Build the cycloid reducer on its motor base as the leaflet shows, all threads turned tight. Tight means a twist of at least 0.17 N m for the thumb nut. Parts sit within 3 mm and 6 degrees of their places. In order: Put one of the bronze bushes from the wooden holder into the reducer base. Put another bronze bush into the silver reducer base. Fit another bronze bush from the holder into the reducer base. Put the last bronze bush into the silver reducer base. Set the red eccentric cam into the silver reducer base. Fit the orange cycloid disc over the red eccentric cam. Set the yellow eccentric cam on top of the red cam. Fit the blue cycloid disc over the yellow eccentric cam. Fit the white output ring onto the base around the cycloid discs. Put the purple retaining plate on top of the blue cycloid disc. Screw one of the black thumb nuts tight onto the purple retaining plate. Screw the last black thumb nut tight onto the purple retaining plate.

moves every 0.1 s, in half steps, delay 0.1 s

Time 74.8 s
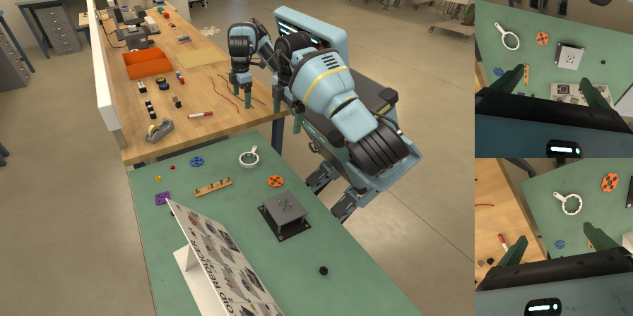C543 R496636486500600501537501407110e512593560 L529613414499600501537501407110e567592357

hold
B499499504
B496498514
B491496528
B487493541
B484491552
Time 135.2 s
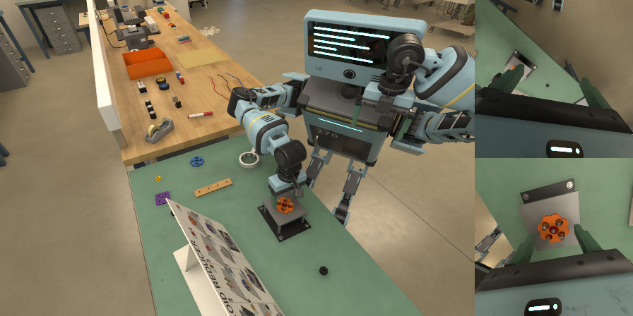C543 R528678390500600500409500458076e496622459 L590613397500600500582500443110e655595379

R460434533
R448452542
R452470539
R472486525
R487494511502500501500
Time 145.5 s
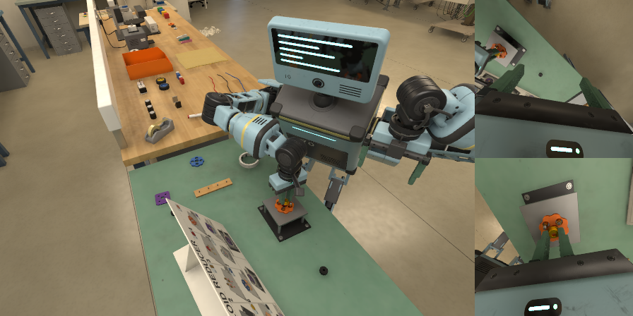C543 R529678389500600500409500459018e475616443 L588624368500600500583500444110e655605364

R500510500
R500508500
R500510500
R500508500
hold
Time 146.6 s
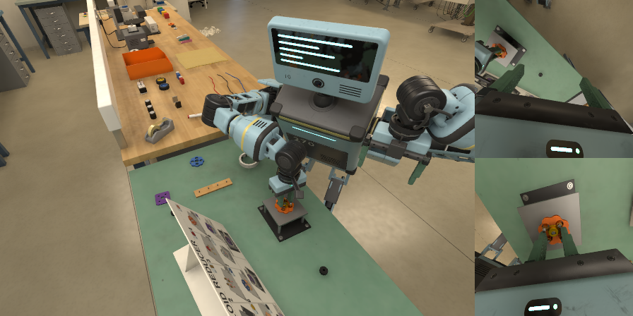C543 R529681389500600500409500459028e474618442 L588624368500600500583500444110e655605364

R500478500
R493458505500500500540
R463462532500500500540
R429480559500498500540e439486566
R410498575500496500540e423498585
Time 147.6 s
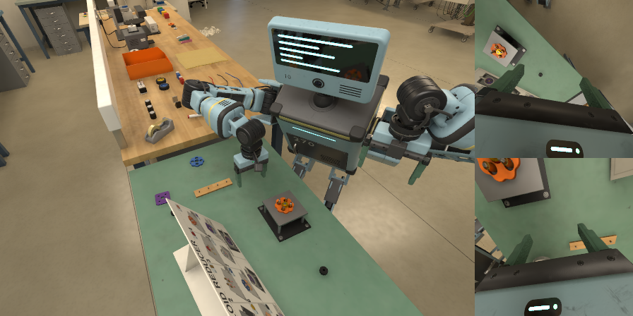C543 R499677415500600500411500455090e452618472 L588624367500600500583500444110e655605364

R406518580500496500500
R407516578502496501500
R407516578502496501500
R406518580502496501500
R406518580502496501500e503540610
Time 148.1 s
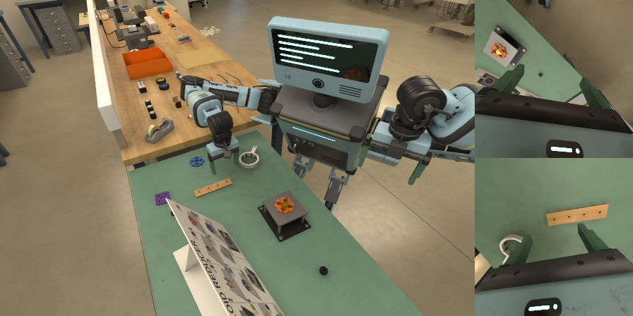C543 R474682437501600500412500452090e443628504 L588624368500600500583500444110e655605364

R407518578502496501500e512536608
R407516578499496502500
R407518578
R409524574502498501500
R418528566502496501500
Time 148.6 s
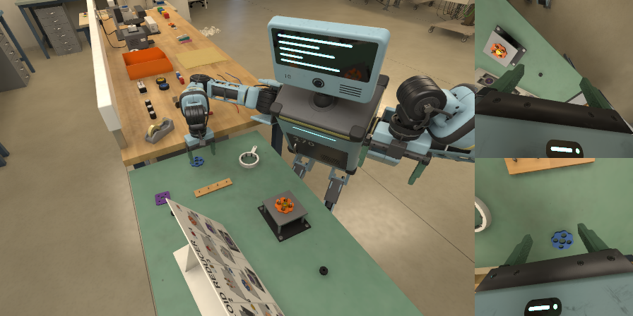C543 R449687459500600499414500449090e447640533 L588624368500600500583500444110e655605364

R440532548
R465530528
R484520512
hold
hold
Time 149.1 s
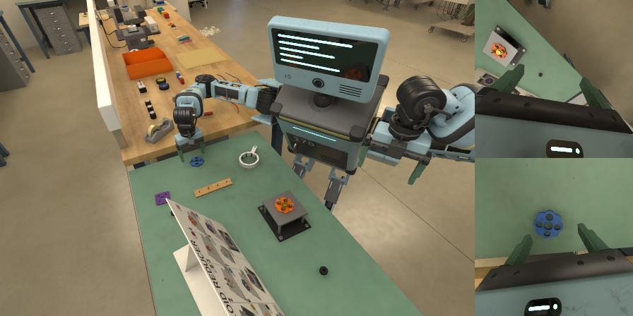C543 R438694469500600500415500447090e452646544 L588624368500600500583500444110e655605364

hold
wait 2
R513514501
R522528501500498500500
R518538501
R507540500
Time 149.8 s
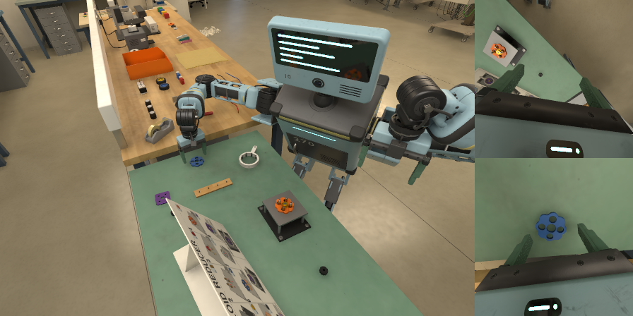C543 R440697469500600500415500447090e452646544 L588624368500600500583500444110e655605364

R502524501
R500508500500500500463
hold
R500500500
hold
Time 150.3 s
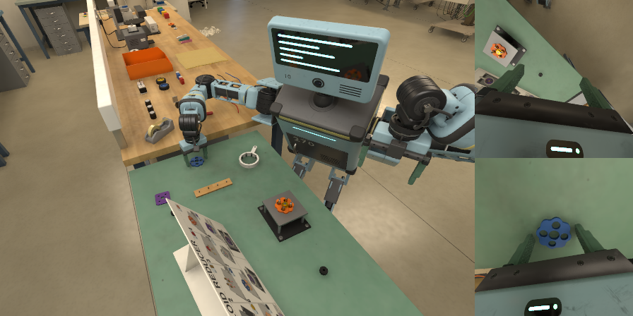C543 R441702469500600500416500446073e452647544 L588624368500600500583500444110e655605364

hold
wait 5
R500496500
R501476498
R509456492500502500500
R540450467500506500500
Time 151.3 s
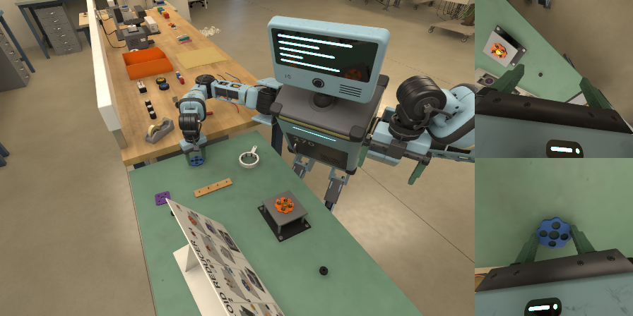C543 R441700469500600500415500447062e452647544 L588624368500600500583500444110e655605364

R569454440500512500500
R585460424500514500500e468458419 Le502500501
R590468420501514498500
R591470418500514500500
R592474419498516499500
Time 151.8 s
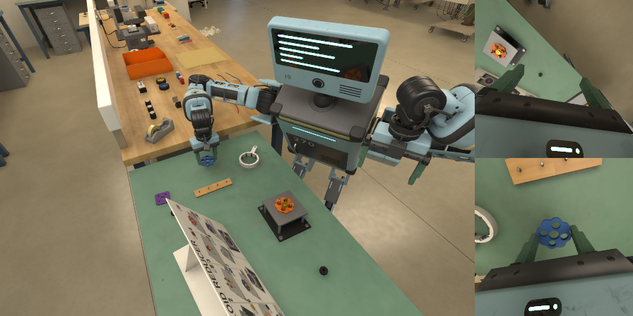C543 R459688453499600500410500456062e445638528 L588624368500600500583500444110e655605364

R592474419498516499500e492450389
R592474419499514497500e504448380
R592474419499514497500e515448382
R592474419498516499500
R593472418498516499500
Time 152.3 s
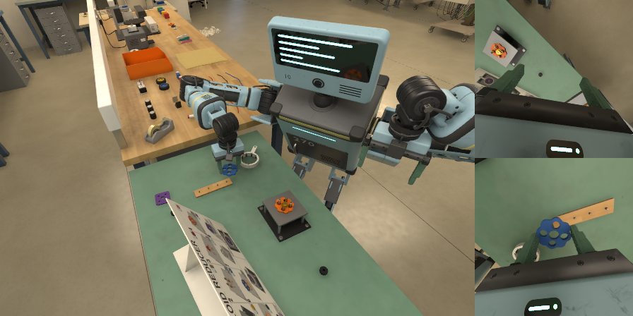C543 R483681430500600500405500468062e444625496 L588624368500600500583500444110e655605364

R592472419498514499500
R592472419500514500500e558462388
R592474419500514500500e564464396
R592474419498516499500e573472401
R592478419498516499500e575480409
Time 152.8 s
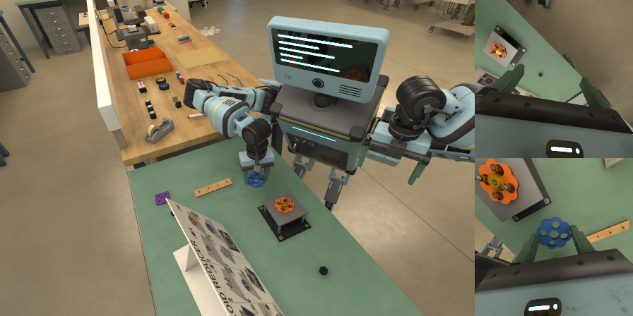C543 R508674408499600501402499482062e457614465 L588624368500600500583500444110e655605364

R589488422498514499500e578488416
R580502429498512499500e575498426
R552522454498510499500e549508452
R521536480498508499500
R500528496
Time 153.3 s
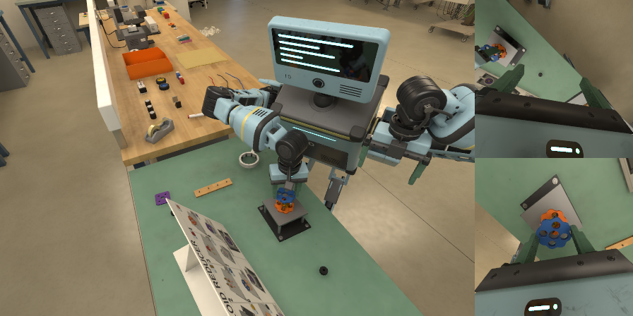C543 R529673389500600500400500495062e476612444 L588624367500600500583500444110e655605364

hold
hold
hold
hold
hold
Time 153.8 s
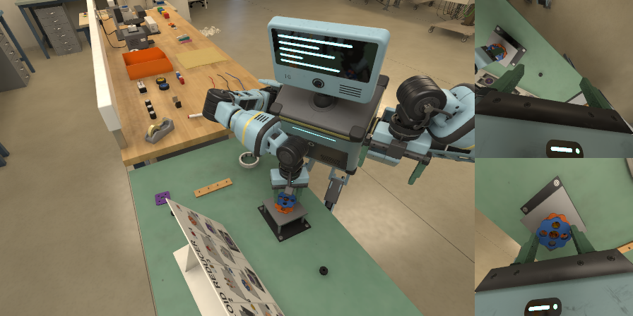C543 R529676388500600500400500497062e476614443 L588624368500600500583500444110e655605364

hold
R498504499502498501500
R498508499
R498510499
R498512499
R500512500
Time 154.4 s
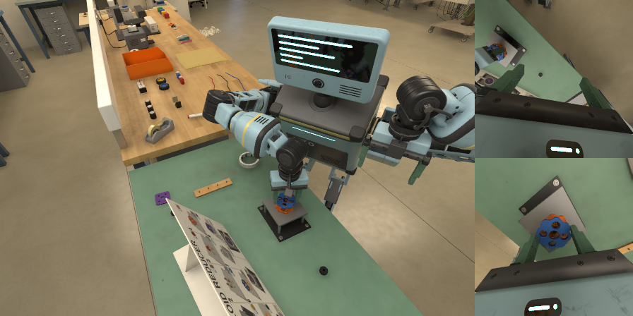C543 R529678388500600500400500496062e476614443 L588624368500600500583500444110e655605364

R500510500
R500510500
R500512500
R500512500
R502512501
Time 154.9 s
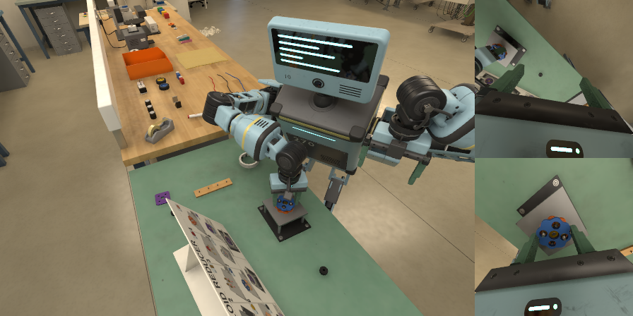C543 R529681388500600500400500496062e476616442 L588624368500600500583500444110e655605364

R500512500
R500508500
hold
hold
R500502500500500500514
hold
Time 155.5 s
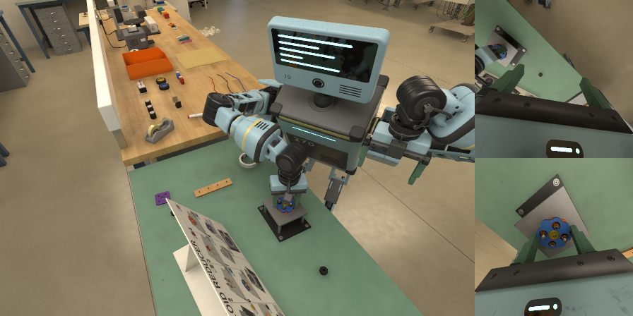C543 R529683388499600500400499496062e476617442 L588624368500600500583500444110e655605364

hold
hold
R500490500
R500474500
R498450499
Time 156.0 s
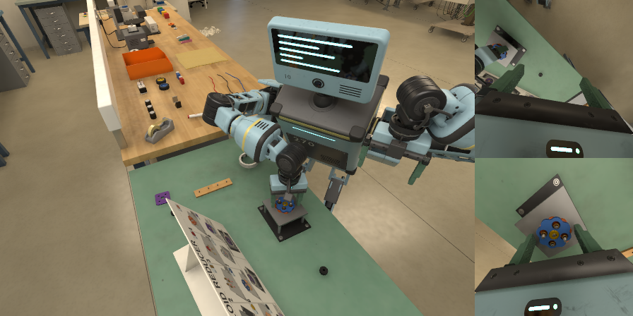C543 R529682388499600500400499496076e476617442 L588624368500600500583500444110e655605364

R498428499
R490424485
R475438460
R465462448
R466486451501500498500
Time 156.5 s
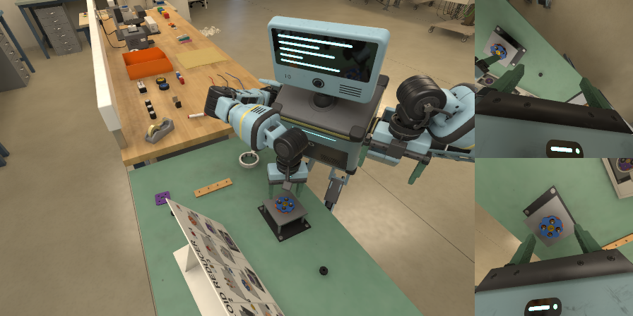C543 R525665382500600500400500496076e478611443 L588624368500600500583500444110e655605364

R477500468
R490502485
R498500496
hold
hold
B500500497
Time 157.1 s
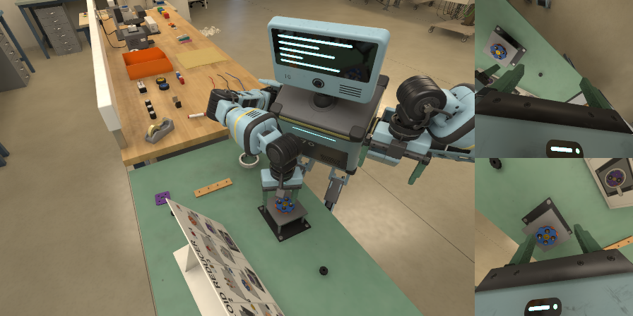C543 R521664377500600500400500496076e479613441 L588624368500600500583500444110e655605364

B500500487
B500500472
B500500457
B500500446
B500500437
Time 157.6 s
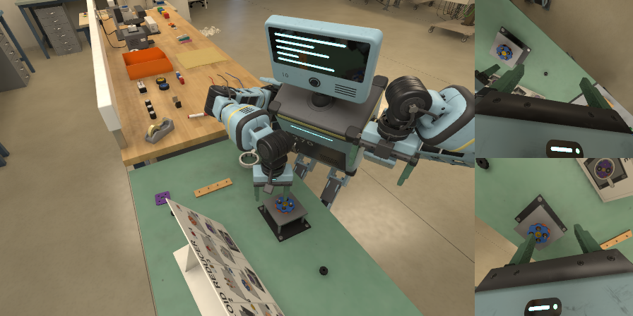C543 R513664382500600500400500504076e477613449 L579624368500600500578500438110e646605359

B500500431
B500500428
B500500427
B500500430
B500500435
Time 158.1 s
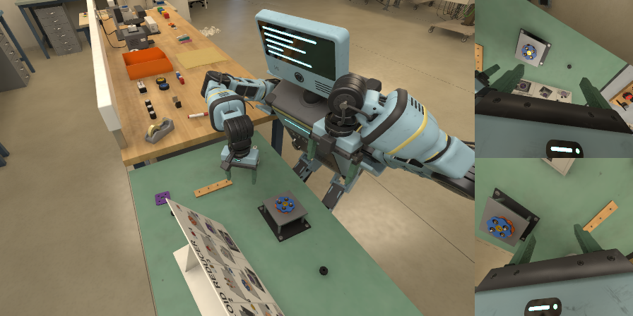C543 R490664404500600500404500529076e472613479 L550624374500600500560500420110e612605348

B500500444
B500500457
B500500471
B500500485
hold
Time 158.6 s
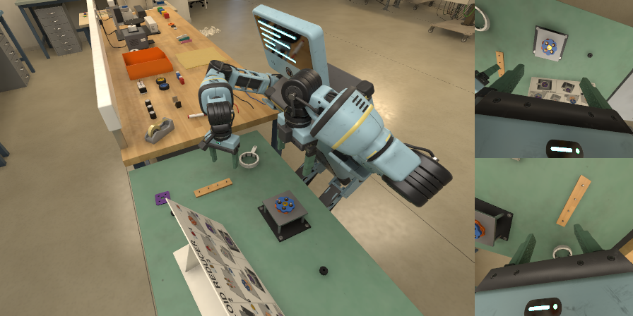C543 R477664424500600500411500547076e473613501 L530624383500600500543500410110e586605346

hold
hold
hold
R497500501 L498502503
R483500506 L494512518e485506498
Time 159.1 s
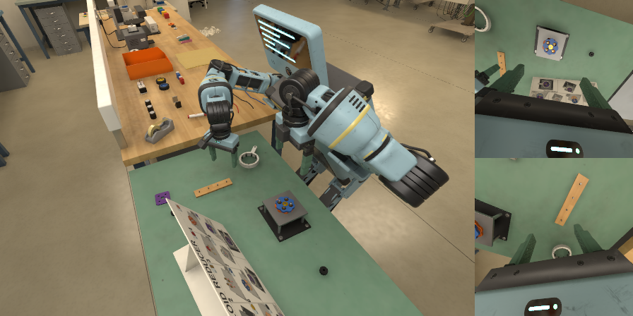C543 R476664425500600500412500547076e473613501 L529624383500600500543500410110e586605346

R464500511 L489528535e470512499
R438500520 L478546559500502500500
R417500528 L471558578
R405498533 L468564588500504500500
R403500532 L469566590e426506520
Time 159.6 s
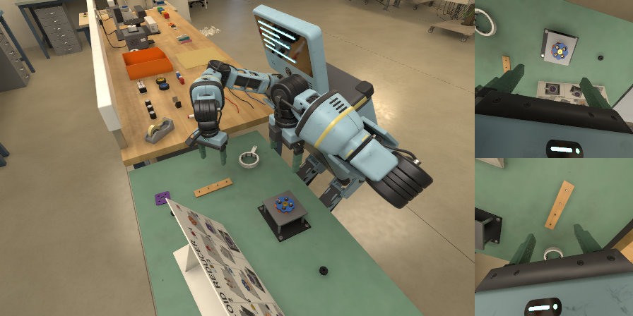C543 R464664429500600500412500547076e471615505 L525633395500600499542500409110e577606347

R403500532499500502500 L469570590e418510527
R409502531 L467570589503502499500e420506535
R426500524 L466568591502504501500
R446498517 L467568589
R473500507 L469568590500502500500
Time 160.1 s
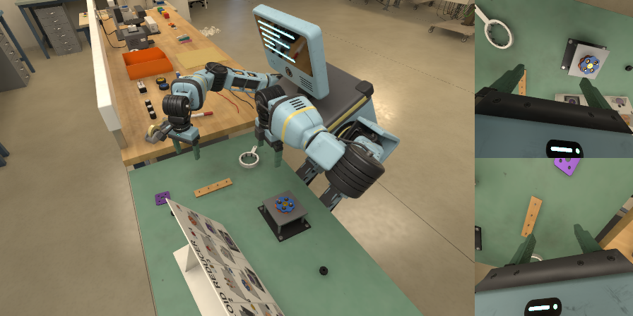C543 R440664438500600500412500547076e468618509 L516651420500600500539499408110e556607356

L468568592
R500500500 L466568591502502501500e426510568
L465568588502504501500e431514571
L465570588e433522577
L465572588501502503500e437526581
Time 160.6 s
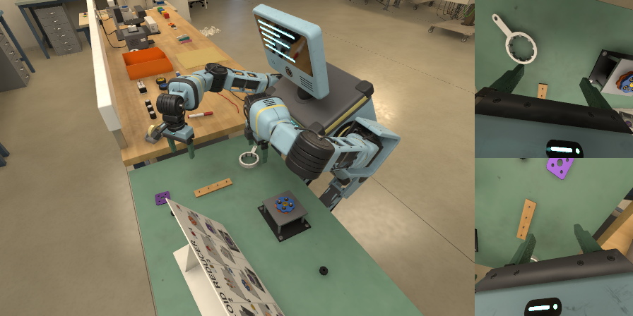C543 R436664439500600500412500547076e468619509 L508670445501600500537499407110e535610374

L469570582501502503500
L472570574502504501500
L481558549
L488542525
L494522510
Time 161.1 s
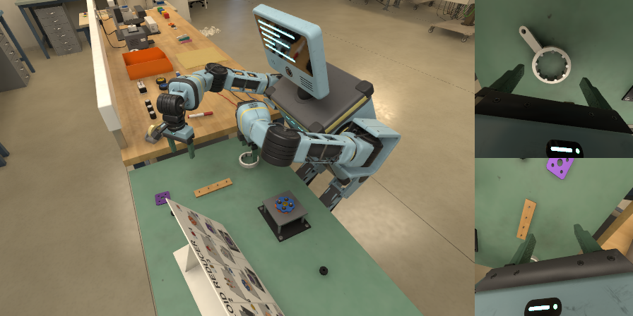C543 R436664439500600500412500547076e468619509 L501688465501600500535500406110e522619393

hold
L498500499
hold
hold
hold
L502516497
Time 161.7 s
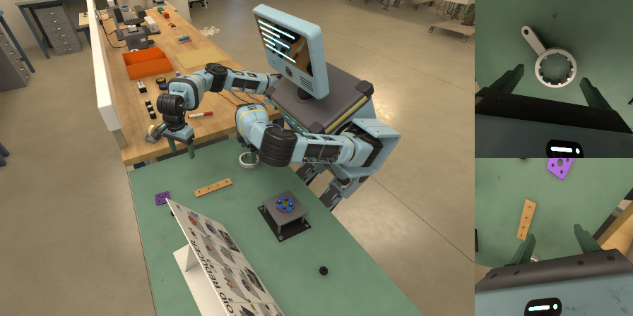C543 R436664439500600500412500547076e468619509 L500691466500600500535500406110e521620394

L504532493500498500500
L503538495
L499536497
L500522500e497504505
L500508500499500502469
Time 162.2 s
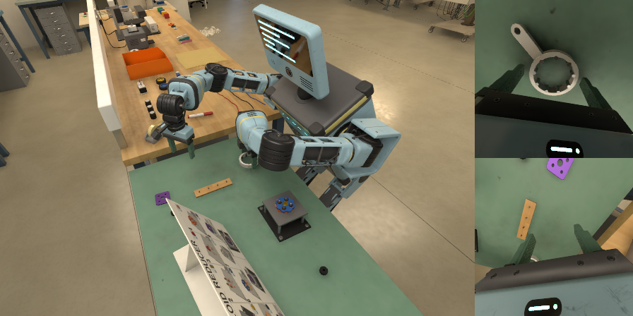C543 R436664439500600500412500547076e468619509 L500699465500600500536500407110e520624394

hold
hold
hold
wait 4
L500496500
L500478500
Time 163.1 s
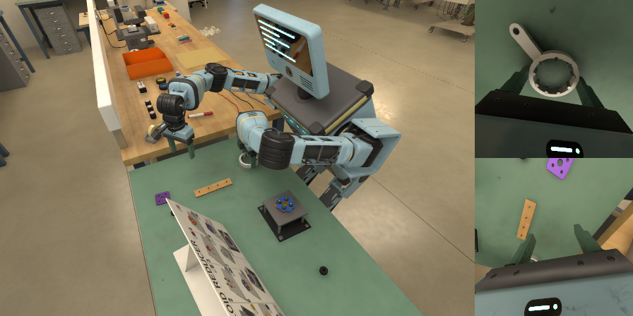C543 R436664439500600500412500547076e468619509 L500699465500600500536500407089e520623394

L503460495500498500500
L513452466500490500500
L526452434501480498500
L535456412501474498500
L538464402500470500500e563472411
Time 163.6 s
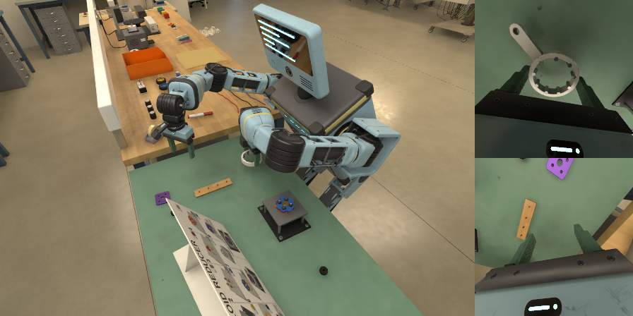C543 R436664439500600500412500547076e468619509 L504688456500600500545501411089e524618386

L538468397498468499500e572474410
L541468397499468497500e580480412
L540470398498470499500e587484416
L539470396498468499500
L539468396500468500500
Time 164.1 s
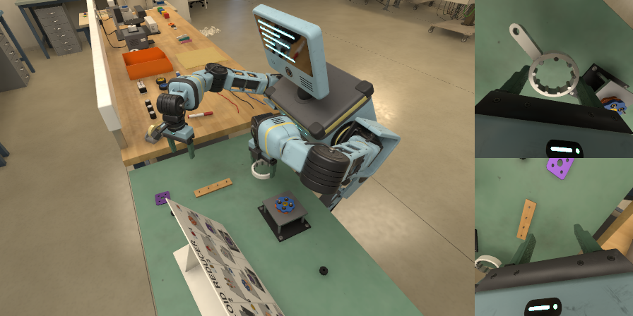C543 R436664439500600500412500547076e468619509 L514680428499600500569500427089e545612362

L539468396501470498500e602522427
L539470396498470499500e601534433
L539474396498468499500e604534444
L536484401500470500500e603530458
L533494411500474500500
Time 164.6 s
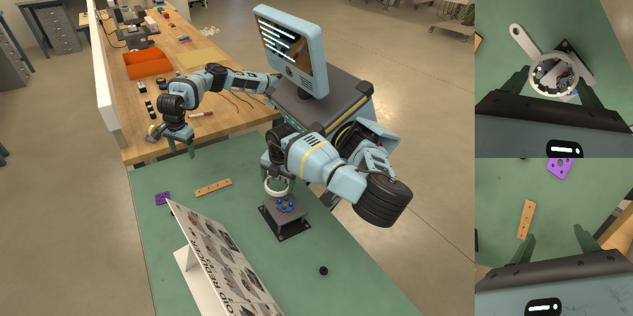C543 R436664439500600500412500547076e468619509 L525672400499600500587501450089e572618343

L523512440498484499500
L510524471498492499500
L502520492
hold
hold
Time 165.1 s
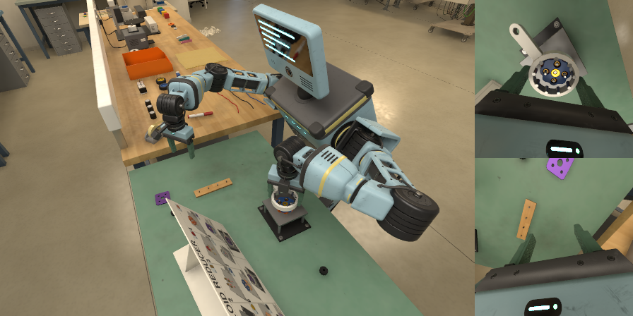C543 R436664439500600500412500547076e468619509 L529676389500600500592500460089e586624338

hold
hold
L500506496
L503510495500498500500
L505508496
hold
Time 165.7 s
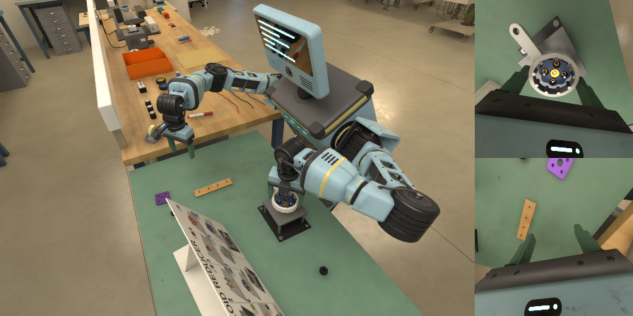C543 R436664439500600500412500547076e468619509 L529677388500600500592500461089e587625337

hold
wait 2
L498502499
L497504501501498498500
L499506502
L500506500
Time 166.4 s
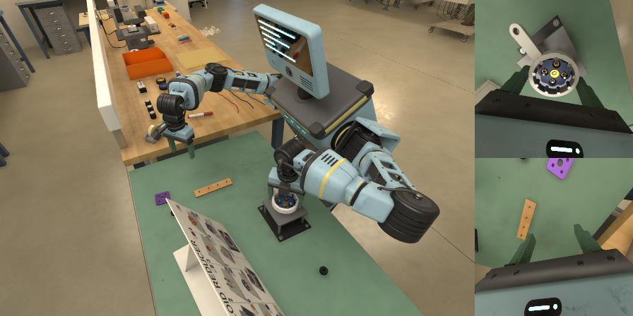C543 R436664439500600500412500547076e468619509 L529678388501600500592500462089e587626337

L500508500
L500510500
L500510500
L500510500
L500510500
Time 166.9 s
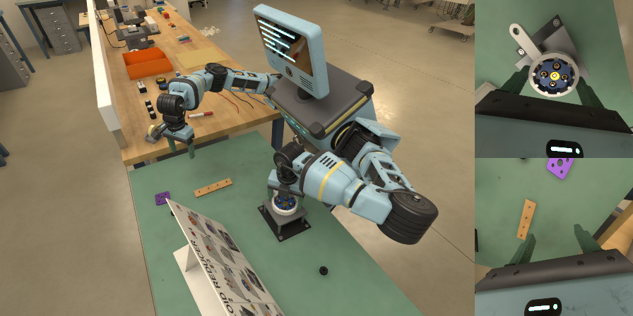C543 R436664439500600500412500547076e468619509 L529680388501600500592500462089e586627337

L500510500
L500510500
L502510501
L502506501
L500502500
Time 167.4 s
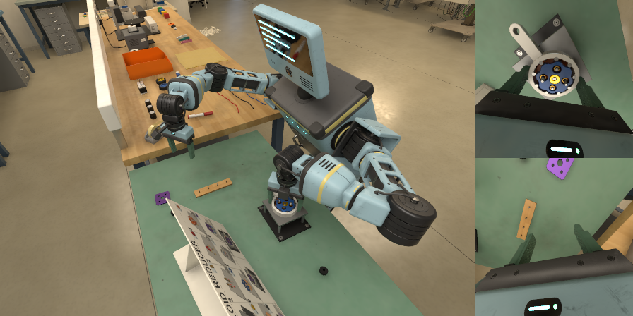C543 R436664439500600500412500547076e468619509 L529683388500600500592500462089e586628337

hold
hold
L500502500500500500513
hold
L500502500
hold
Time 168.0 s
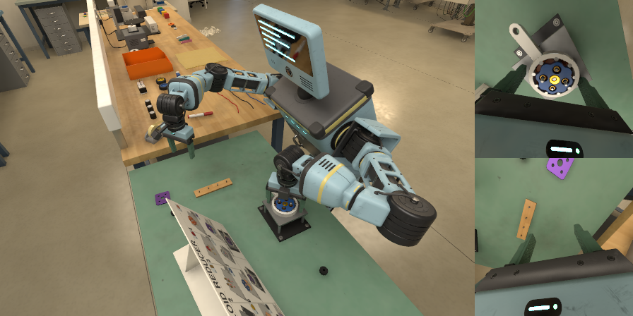C543 R436664439500600500412500547076e468619509 L529683388500600500592500462102e586628337

R500500512 L500490500
R501498531 L500472500
R499496557 L497454498e504478505
R500496581 L493440496500504500500e503472506
R500496585 L483438486500514500500e498476508
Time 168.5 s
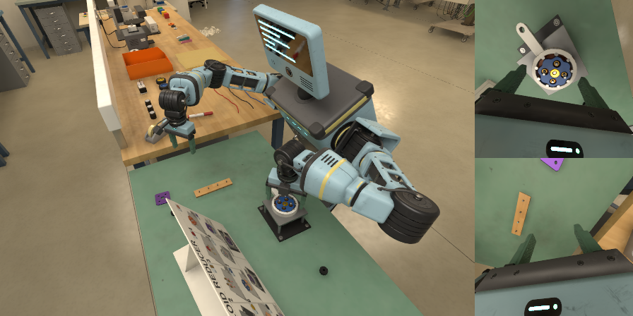C543 R436664448500600500412500547076e466618516 L529676387500600500592500461102e587626337

R499494573 L467442469500528500500
R501498547 L459456463500534500500
R501498519 L461468464500532500500
L473480475500522500500
R500500500 L488492489
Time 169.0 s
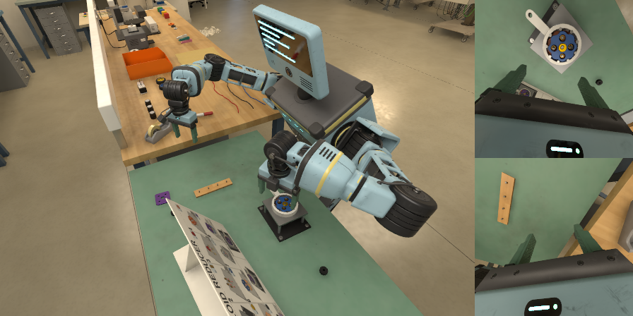C543 R437663461500600500412500547076e465618532 L520664380500600500580500440102e584622339

hold
L500500500
hold
B501501504
B503503517
B507506534
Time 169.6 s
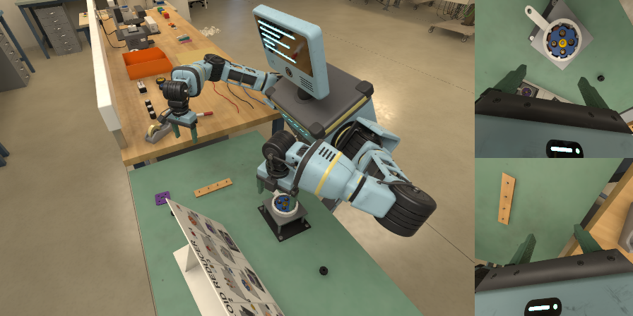C543 R437663460500600500411500546076e465618532 L520663378500600500579500439102e584622339

B510509549
B512511560
B512512566
B512512565
B512511561
